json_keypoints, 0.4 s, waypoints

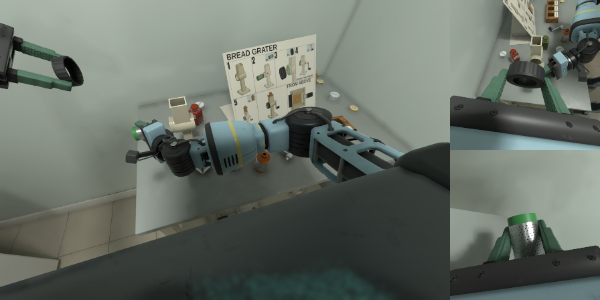R 560 122 141, 83 51 -24, 27 2 96, 44. L 571 211 341, 17 -78 -60, -96 1 -29, 59. Base. Camera 131 -21 534, 58 -17 -80, -28 -96 0
{"right": {"points": [461.0, 61.4, 170.0, 551.9, 121.8, 110.7, 568.7, 123.0, 172.0]}, "left": {"points": [549.9, 305.0, 413.0, 533.3, 211.7, 329.6, 608.4, 211.0, 352.3]}, "base": [0.0, 0.0, 0.000]}

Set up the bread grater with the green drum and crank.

{"right": {"points": [472.1, 27.9, 160.6, 564.4, 88.8, 106.6, 578.6, 89.4, 158.7]}, "left": {"points": [550.3, 304.9, 412.7, 538.6, 211.6, 330.8, 603.7, 211.0, 350.5]}, "base": [0.0, -0.2, 0.000]}
